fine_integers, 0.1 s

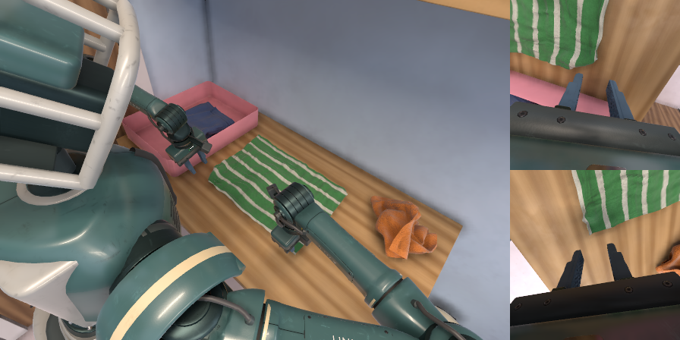R 355 -194 866, 25 0 -97, 97 -3 25, 38. L 345 196 859, 24 0 -97, -97 0 -24, 38. Base. Camera 29 -351 1475, 50 47 -72, 70 -72 2
35466,-19352,86648,21268,20548,2692,3827,34518,19560,85929,-20937,20928,-2530,3826,0,0,0

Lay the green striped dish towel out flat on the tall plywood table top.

37338,-19314,86950,22230,19630,2737,3827,34709,19097,85829,-20943,20925,-2528,3826,3,-25,-3
